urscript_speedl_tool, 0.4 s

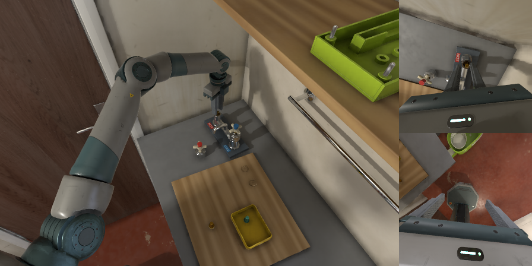R -136 629 -160, 0 100 0, -36 0 -93, 128. L 40 838 772, -1 100 0, 66 0 75, 29. Camera 956, -4 79 61, 100 5 0

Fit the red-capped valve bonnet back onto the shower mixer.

speedl(in_tool([0.000, 0.001, 0.000, 0.00, 0.00, 0.00]), a=5) # right
rq_move(0) # right
speedl(in_tool([-0.043, -0.162, -0.020, 0.01, -0.02, 0.00]), a=5) # left
rq_move(122) # left
